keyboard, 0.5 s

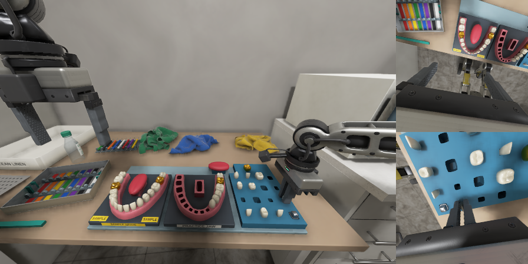R 261 347 273, 0 100 0, 3 0 100, 9. L -241 120 223, 0 100 0, 100 0 -1, 110. Base. Camera 393, 0 43 90, 100 0 0

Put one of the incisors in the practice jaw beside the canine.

R> a1 r48 q1 x9
